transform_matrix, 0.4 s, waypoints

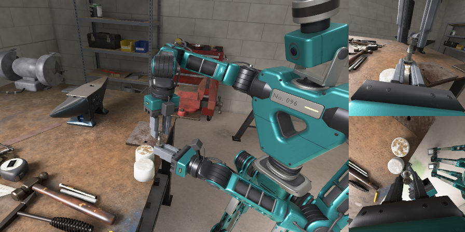R 444 -214 165, 3 0 -100, -100 0 -3, 31. L 444 -213 100, 42 -91 3, -91 -42 -3, 17. Camera 737 263 518, -52 -72 -46, -83 56 6
right matrix: -0.005 -0.999 0.034 0.444 -1.000 0.004 -0.002 -0.214 0.002 -0.034 -0.999 0.165; gripper: 0.031
left matrix: -0.044 -0.909 0.415 0.444 0.017 -0.416 -0.909 -0.213 0.999 -0.033 0.034 0.100; gripper: 0.017

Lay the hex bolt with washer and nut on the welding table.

right matrix: 0.022 -1.000 0.019 0.444 -0.976 -0.017 0.217 -0.217 -0.216 -0.023 -0.976 0.164
left matrix: -0.045 -0.909 0.415 0.444 0.016 -0.416 -0.909 -0.213 0.999 -0.034 0.033 0.100; gripper: 0.000
